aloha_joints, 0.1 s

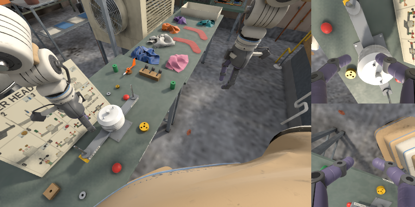R joints 141 58 -135 116 -80 22 -12, 317 -406 253, 0 0 -100, -88 48 0, 28, tips 0 -23 146, 0 22 146. L joints 113 10 -109 102 -71 19 22, 359 120 204, 0 -1 -100, 94 35 0, 38, tips 0 28 146, 0 -27 147. Torso joints 600. Base. Camera 77 -22 601, 55 -22 -80, -37 -93 0
[1.972, 0.183, -1.897, 1.781, -1.238, 0.326, 0.379, 0.30, 0.000, 0.028, 0.146, 0.000, -0.027, 0.147, 2.469, 1.021, -2.354, 2.033, -1.399, 0.390, -0.206, 0.23, 0.000, -0.023, 0.146, 0.000, 0.022, 0.146, 0.600, 0.000, 0.000, 0.000]

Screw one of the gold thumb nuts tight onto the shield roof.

[1.970, 0.180, -1.900, 1.771, -1.238, 0.328, 0.372, 0.30, 0.000, 0.028, 0.145, 0.000, -0.027, 0.146, 2.464, 1.016, -2.355, 2.025, -1.397, 0.391, -0.209, 0.23, 0.000, -0.022, 0.145, 0.000, 0.023, 0.146, 0.600, 0.000, 0.000, -0.001]
